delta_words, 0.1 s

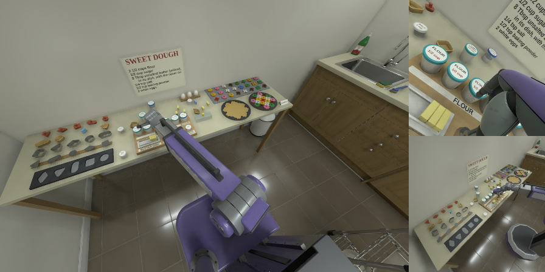R -319 703 590, 0 100 -1, -38 1 92, 35, tips 15 10 122, 15 84 123, 7 35 84, -8 30 76, -18 32 68. Base. Camera 811, 0 80 60, 100 0 0

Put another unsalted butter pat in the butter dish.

R right 43 up 2 away 41 tipaway 0 close 1t499501500i500500500m500501503r500501502l500501502 B500500500
